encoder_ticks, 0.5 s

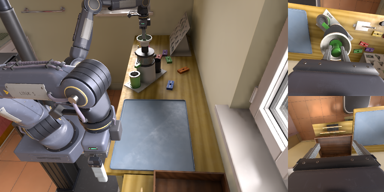R joints 46 7 37 71 -24 100 -14, 389 -418 479, 0 0 -100, 0 100 0, 110. L joints 47 23 15 61 -23 84 -33, 412 574 351, 0 0 -100, -1 100 0, 28. Torso joints 575. Base. Camera 519 -694 909, -8 76 -65, 100 7 -5
2571,2129,2472,2850,1771,3181,1889,110,2581,2313,2217,2748,1791,3009,1673,28,575,0,0,2048

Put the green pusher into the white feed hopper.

2570,2129,2472,2850,1771,3181,1889,110,2584,2318,2215,2757,1793,2997,1673,52,575,0,0,2048
